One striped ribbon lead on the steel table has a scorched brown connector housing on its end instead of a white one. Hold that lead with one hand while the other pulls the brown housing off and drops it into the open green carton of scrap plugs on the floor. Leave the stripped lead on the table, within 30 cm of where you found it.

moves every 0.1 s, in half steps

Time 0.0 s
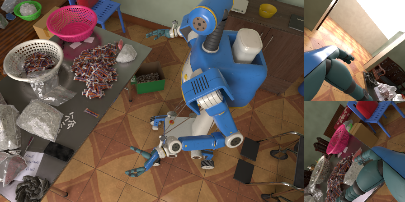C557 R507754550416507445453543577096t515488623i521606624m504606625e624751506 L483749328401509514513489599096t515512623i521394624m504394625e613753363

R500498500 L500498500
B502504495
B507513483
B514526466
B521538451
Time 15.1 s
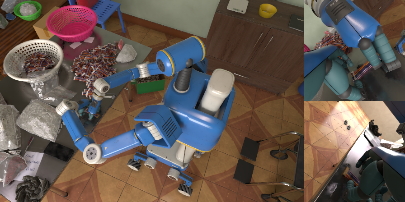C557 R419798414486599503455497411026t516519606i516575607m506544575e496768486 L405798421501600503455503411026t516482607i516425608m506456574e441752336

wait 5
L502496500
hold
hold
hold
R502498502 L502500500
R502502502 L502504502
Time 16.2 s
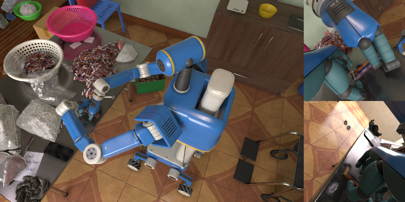C557 R419798414486599503455496411026t516519606i516575607m506544575e496768486 L405799421501600503455503411026t516482607i516425608m506456574e441752336

R502506502 L504508501
R502510500 L504508501
R502510500 L502508502
R504510499 L502510502
R502510502 L502510502
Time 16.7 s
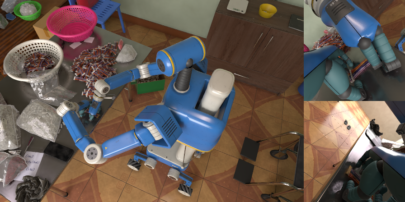C557 R419801414486599503455496411026t516519606i516575607m506544575e497769486 L405801421501600503455503411026t516482606i516425608m506456574e441754337

R502498502 L502496502
L502496500
R500496500 Lt501500500
hold
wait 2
Ri500499500 Li500501500
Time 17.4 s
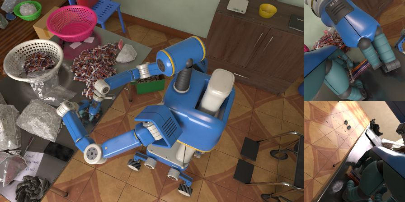C557 R419801414486599503455497411026t516519606i516575607m506544575e497769486 L405801421501600503455503411026t516482606i516425608m506456574e441754337

R502498502t501512500i501489501 Lt501488500i501512500
L502498502502502500500
R502500502500502502500i501489500 Li501510500
hold
Rt500498500i500499499 Lt500502500i500501499
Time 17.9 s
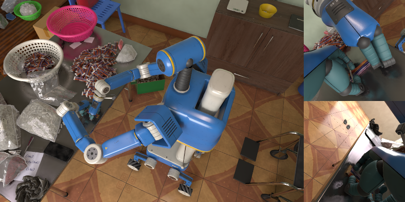C557 R419801414485599503454496411008t517531606i518563608m506544575e497769486 L405801421502600504454504411009t517470607i518436608m506456574e441754337

R502502502t500498499i501495498m500500498 Lt500503499i501505498m500500498
Rt501504497i502490496m500500497 Lt500504499i501503498m500500497
R502502502t501508497i502488495m500500497 Lt500500499i501505499m500500497
R502504502i502489495m500500497 L502498502t500497499i500505499m500500497
Rt501509496i502488495m500500497 Li500505499m500500497
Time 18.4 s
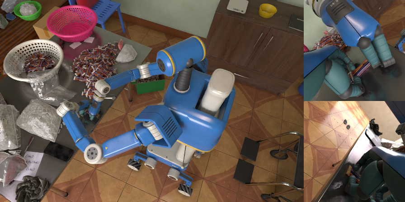C557 R419801414485599503454496411007t517530606i518561607m506544571e497769486 L405801422502600504454504411010t517473606i518440607m506456571e441754337

Rt501507497i502489495m500500497 L500500500t500495499i501506498
Rt501505498i502490496m500500497 Li501508497m500500498
Rt500502498i501492497m500500497 Lt501495498m500500498
Rt500499499i500495498m500500497
Rm500501498 Lm500499498
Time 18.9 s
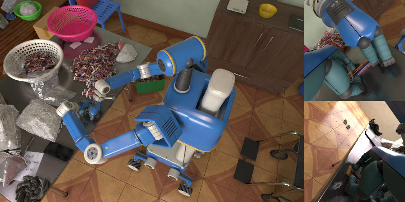C557 R419801414485599503455496411008t517530606i518561607m506544566e497769486 L405801421501600504454504412009t517471607i518439608m506456567e441754337

R502504500 L502500502t500497497m500499497
R502496500502498498500 L502494502498498498500t500498498i501507497
R500488502m500500501 L500486502t500499498i501506497m500500498
R495474505m500499502 L493474507t500500498
R485466510 L485466512500498500500i501505498
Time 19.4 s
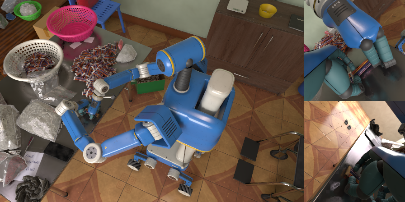C557 R419799414486599504455497411008t517529606i518560607m506544566e496768486 L405799422502600503454504411009t518472607i518439608m506455564e441753337

R474468520 L472468520i501505498m500500501
R463480527m500500499 L463480527t499496498i501507497m501500500
R460500530t500502499 L460502530t499495498i501508496
R461516527 L461518527t499496498i501507496
R473526522m500500501 L472526520
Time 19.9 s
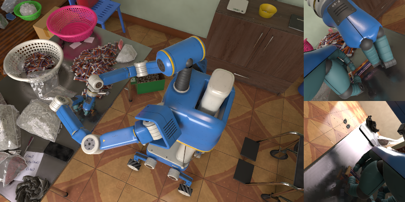C557 R410797420487599504455497411008t517529606i518560607m506544566e493763485 L396797427503600503455504411009t518471607i518439609m507456564e437750348

R485524512m500500501 L485522512t499498497i501507496m499500499
R497518505i501496498 L497518505t499499498i501506497
R500512502t500503498i501495498m500501499 L500512502t499500498i501505497
R502508502t500501499i501496499m500501498 Lm500500501
Rt500501499 Lt499497498i501506497
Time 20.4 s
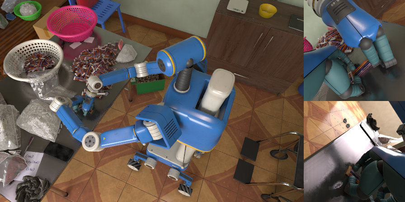C557 R408801421486599503455497411008t518529606i518560607m506545565e493764484 L394801429502600503455504411010t517473606i518440607m506456564e437751351

Rt500502499m500500498 Lt499495498i501507497
Rt500501499
Ri500496499m500500501 Lm500500501
R506506499
R514504496500502498500 L498502502500500502500
R519506493m500500501 L496500503t499497498m500500499
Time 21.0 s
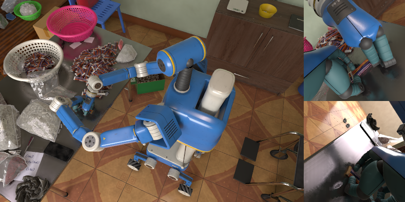C557 R408801421486599503455497411008t517529606i518560607m506545565e493764484 L394801429502600503455504411009t518471607i518439608m506456565e437751351

R523506491 L495500505t499498498
R521506491m500499501 L493498505m500500498
R521506491 L491498505t497499499i501507497
R521506491t503503499i501495499 L489496506t496500499i501506497
R521508489i501494498m500501499 L487496506m500500501
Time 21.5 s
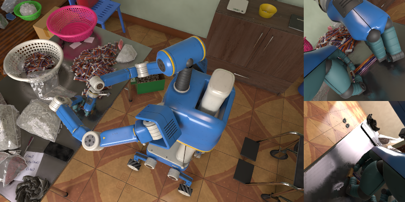C557 R411801420486599503454496411008t514529606i518560607m506544567e494766485 L393801430502600503455504411009t521472607i518439608m506456563e437751352

R523508489 L485496506500500502500t497498498i501505498
R522510487t504503498i501493498m500501498 L483494506
Rt504502498i501494498m500500498 Lt496496498i501505498m500500501
Rt505498499i501496499m500499500 L484494504t495495498i500506498
Rm500499504
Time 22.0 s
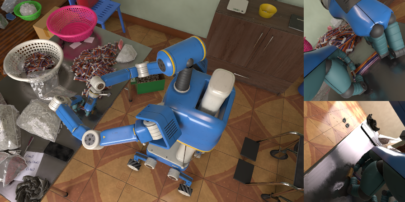C557 R411801420486599503454496411007t512530607i518561608m506545564e495766485 L392801430502600503454503411010t523473607i519440607m506456565e436751354

Rm500499506 Lt495495497i500507497
Rt505502499i501495499m500500506 Lt496496497i501506497m500500499
Rt502503500i500501500m500500503 Lt498500498i501504498
Rt501504500i500501500m500501498 L502498502t498501498m500500501
R506506503t501502500m500500498 Lt499501500i501503499m500500501
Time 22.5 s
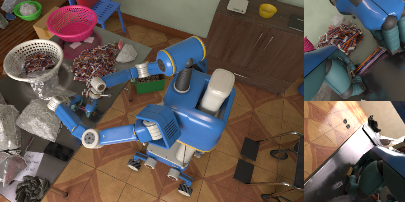C557 R413801419487599503455497411004t517532605i519558606m506544570e495767485 L391800430501600503454503411010t519472607i518439608m506456564e436750355

R504502501t500498501i499505501 Lt500499501i500501500
R504498501t499492501i498511501m500500502 Lt501500501i499498501m500500499
R504492501497498496500t500491501i498515502 Lt501502500i499495500
R506486501497498492500t499489502i498513501m500500502 Lt500505501i499492500m500501500
R510484501494496489500t500493501i499508501m500500504 L502494500t499506500i499490499m500501505
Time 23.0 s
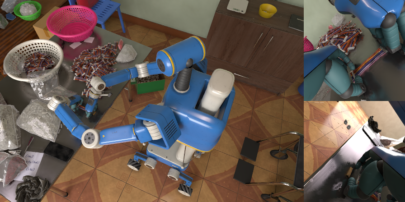C557 R414801419488599502455497411016t517525606i517569607m506544571e495766485 L390801430501600503454503411012t520474607i518437609m506456564e436750355

R516486500494496487500i500502500 L502490500t498504499m500501507
R518496500492496487500t500499500 L502482500t498501498m500500506
R514504500494496489500m500500501 L504474501t498500499m500500505
R510510501 L504462501
R506510501 L502454502
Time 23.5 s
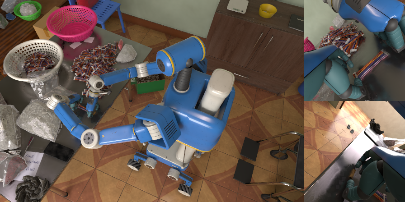C557 R417800418499600498458497409024t517520607i517574608m506544574e494766485 L391797430501600503454503411020t517478606i517428608m506457573e436748354

R504510499 L502448500m500500501
R502510500 L502452500
L502468502
hold
Rt500501500i500498499
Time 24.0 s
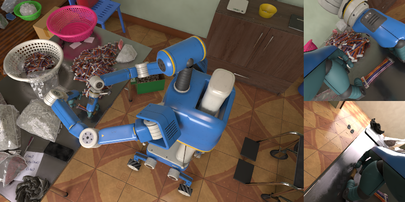C557 R417801418498600498458497409023t516520606i517573607m506544574e494766484 L391788431501600503454503411020t517478606i517428608m506457574e434745353

Rt500504500i500495499m500500497
Rt501506499i501493498
Ri501496499m500500497
Rt500498501i499504501m500500502
Rt500496503 L500500500
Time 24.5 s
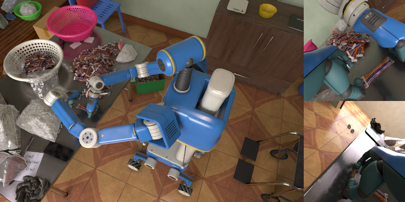C557 R417801418499600498458498409017t516524604i517568606m506544572e494766484 L391788431501600503454503411020t517478606i517428608m506457574e435745353

Rt500495503
Ri499503501
Rt501495502
Rt501495502i500502501
Rt501496502i500501501
R501506508t501502501i500496501
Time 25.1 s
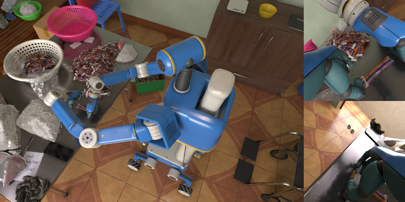C557 R417801418498600498458497409022t516521606i517573607m506544574e494766484 L390788430501600503454503411020t517478606i517428608m506457574e434745354

R497506510496502501500
R498504512i501495500
Rt500503500i501495500
Ri501495500
R500502502t499502501i500495500
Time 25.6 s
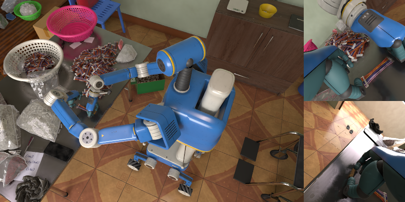C557 R416801419498600496457496410014t518526605i518566608m506544574e495766485 L390788431501600503454503411020t517478606i517428608m506457574e435745354

R500502502t499502501i500495500
Rt499499501i500499500
Rt500501500i501498499m500500498
Rt500502499m500500497
Rt500503499i500496498m500500497
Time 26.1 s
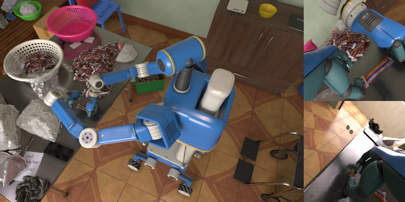C557 R416801419498600496457496410013t517527606i518564608m506544572e494766485 L390788431501600503454503411020t517478606i517428608m506457574e435745354

Ri500496499m500500497
Rm500500497
Rm500500497
Rm500500497
R502498500
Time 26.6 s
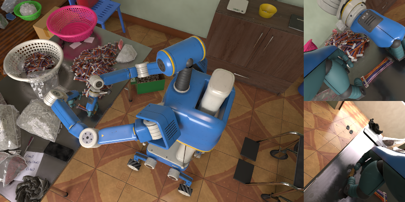C557 R416801419498600496457496410012t517527606i518565608m506544567e494766485 L390788431501600503454503411020t517478606i517428608m506457574e434745354

Rt500502499m500500497
hold
Rt500503500i501496499m500501498
hold
R502496502t500503500i500497500
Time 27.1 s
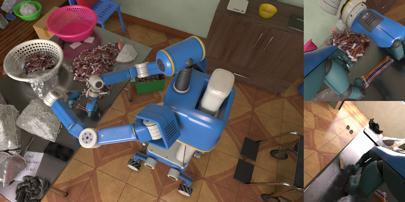C557 R416801419498600496457496410007t517530606i519559606m506545564e494766485 L390788431501600503454503411020t517478606i517428608m506457574e435745354

hold
Rt500499500i499502500m500499503
Rt500494502i499509501m500500506
Rt499492501i498512501m500497506
Rm500500507
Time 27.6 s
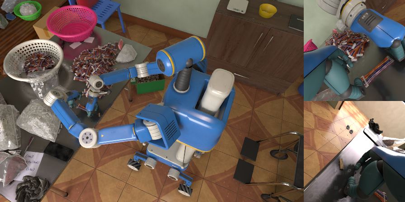C557 R416801419498600496457496410012t517527606i517565608m506544569e494766485 L390788431501600503454503411020t517478606i517428608m506457574e434745354

Rt500495500m500500505
Rt500497500
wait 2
R502500502
R504502501
R508502499500506498500t500500501
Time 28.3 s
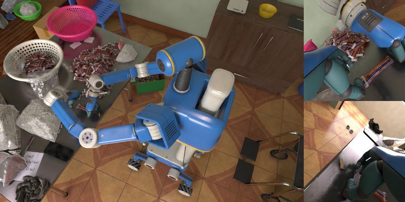C557 R416801419498600496457496410019t516523606i517570608m506544574e494766485 L390788431501600503454503411020t517478606i517428608m506457574e435745354

R512502498502510498500
hold
R506504501500504500500
hold
Rt502499501
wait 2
R504498499t502496502i500503500
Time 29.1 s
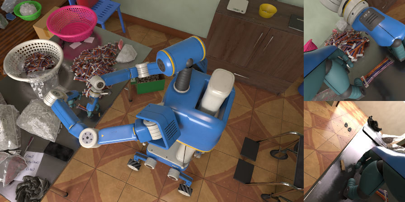C557 R417801419499600497453497412018t516524606i517570608m506544574e495767485 L390788431501600503454503411020t517478606i517428608m506457574e435745354

R504492499500498500500
R504486499500490500500t502496502i500503500
R506482499500478502500t501497501i500501500
R510478497500468502500t499500499
R514480496500462500500
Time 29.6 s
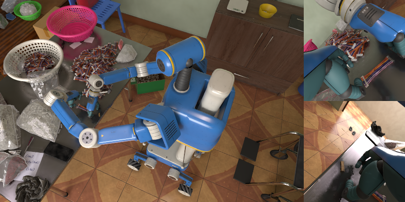C557 R418799419499600497461497408024t518519608i517573608m506544574e494765485 L390788431501600503454503411020t517478606i517428608m506457574e435745354

R517480494500458500500
R519486491500458500500t499501499
R523490489498458500500
R523496491500458500500
R523500493500458500500
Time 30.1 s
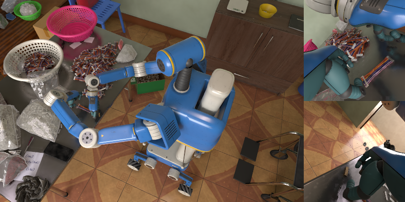C557 R422796416500600497498497400023t516521606i517573608m506544574e490761481 L390788431501600503454503411020t517478606i517428608m506457574e435745354

R521504491500460500500
R517510494500468500500
R512514496500478500500
R506516499500488500500
R504514501
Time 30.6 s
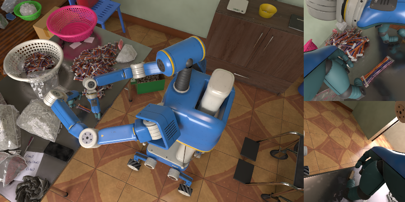C557 R425799415501600497522497402022t516521606i517573608m506544574e488759477 L390788431501600503454503411020t517478606i517428608m506457574e435745354

R504510501
R504508499
R502502500
hold
hold
Rt501505501i500495500
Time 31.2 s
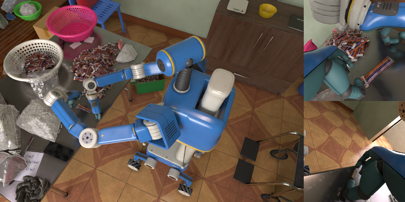C557 R425801415501600497522497403022t516521606i517573608m506544574e488759476 L390788431501600503454503411020t517478606i517428608m506457574e435745354

hold
Ri501495500
R502502500i500495500
Ri500495500
R502500500t500502500i500495500
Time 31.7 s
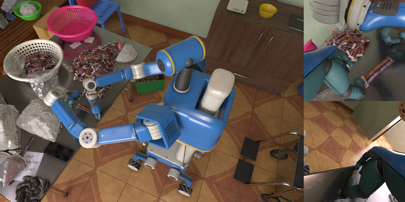C557 R425801415501600497522497403014t517525606i517565608m506544574e488759476 L390788431501600503454503411020t517478606i517428608m506457574e435745354

Rt500503500i500495500
Rt500499500i500499500
Rt500501500i500498499m500500499
Rt500503499i500497498m500500497
R502500502
Ri501496498m500500497
Rm500500497
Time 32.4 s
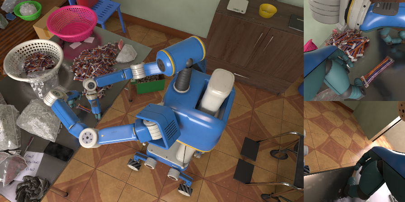C557 R425801415501600497522497403012t517527606i518564608m506544571e488759476 L390788431501600503454503411020t517478606i517428608m506457574e435745354

Rt500502499m500500497
hold
Rm500500497
R502498502 L505480495500498502500
R502490502 L510448486503496506500
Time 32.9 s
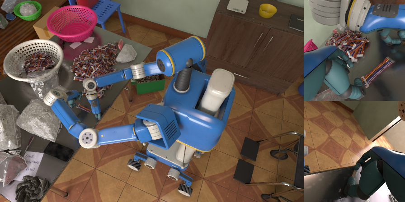C557 R425801415501600497522497403012t517527607i518565608m507544567e488759476 L391787430501600503455503411020t517478606i517428608m506457574e435744353

R502482502m500501498 L523420465503490510500
R504474499 L541404434506488513500
R504456501 L558408405508486515500
R503432506 L567420388508486517500
R503406524502506502500 L574440377508484517500
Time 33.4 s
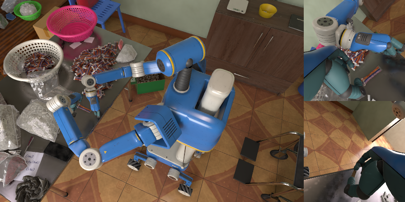C557 R425791416501600497522497402012t517527607i518564608m507545565e487757478 L401767411487599508465503407020t517478606i517428608m506457574e441738326

R505384550506518503500 L577456370508484515500
R509392565508524503500e502452572 L571470385508486513500e603448367
R511420563508520503500e505454568 L557482414505490509500
R510448557506516501500e509466553 L542492436503494508500e574442433
R507460554504514501500 L533498443503494506500e570428448
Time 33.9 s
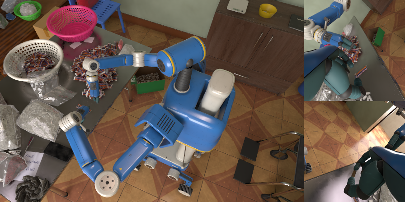C557 R426772428498600503508503400012t517527607i518564608m507545565e488748492 L414762390477597511473505404020t517478606i517428608m506457574e463725297

R507460554504512501500 L533498443503494506500e575412455
R510468547506510501500 L531498449503494506500e566426469
R511474539504510501500 L529500462e551460477
R509482535504508501500 L524504468501498504500
R507484535504508501500 L522504469503498504500
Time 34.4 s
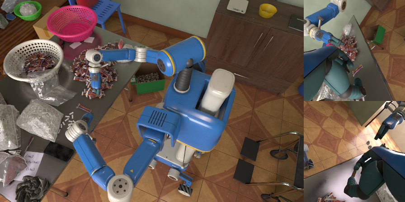C557 R428765440497600507498507400012t517527607i518564608m507545565e491745500 L420763378472595512476506403020t517478606i517428608m506457574e478712289

R509484535504508501500 L521504465503496504500
R511482533502508502500 L521502465503494504500
R511482533502508502500 L522502467501494504500
R509484537504508501500 L522502467501496504500
R517476568506514501500 L537514443503494508500
